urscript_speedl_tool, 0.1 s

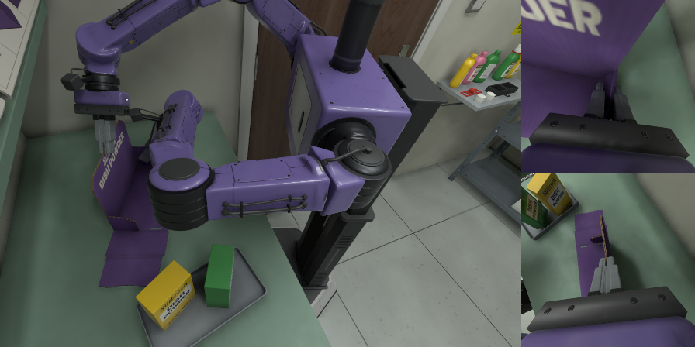R -304 442 451, 3 81 -58, -100 -1 -7, 2. L -279 575 573, -61 79 -1, -7 -4 100, 18. Base. Camera 616, 7 74 67, 100 -10 0

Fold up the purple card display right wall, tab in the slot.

speedl(in_tool([0.000, 0.000, 0.000, 0.00, 0.00, 0.00]), a=5) # right
rq_move(255) # right
speedl(in_tool([0.000, 0.012, -0.003, -0.14, 0.02, -0.06]), a=5) # left
rq_move(222) # left
set_base([0.000, 0.000, 0.00])
